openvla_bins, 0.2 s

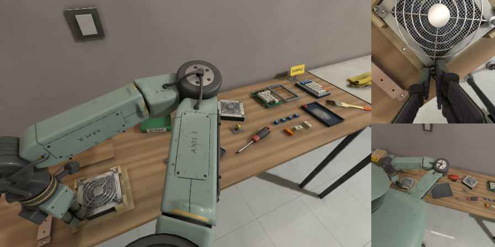R -291 242 448, 1 72 70, 96 20 -22, 8. Base. Head -20 44. Camera 543, 0 -72 -70

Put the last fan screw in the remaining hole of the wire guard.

127 128 128 128 128 128 12 128 128 128 128 128
